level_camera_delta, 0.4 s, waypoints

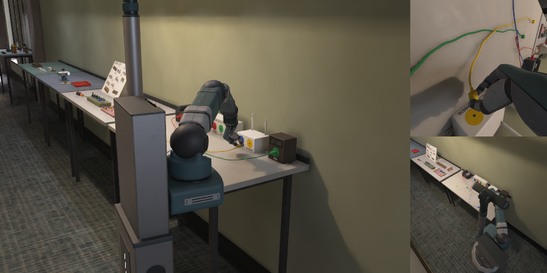R 169 633 1957, 67 70 24, -65 40 65, 6, tips 15 33 124, 15 62 125, 6 45 62. Base. Camera 683, 0 29 96, 100 0 0

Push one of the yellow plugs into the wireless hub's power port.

R519501510500502500494t501507498i501492498m500500500 B500500500
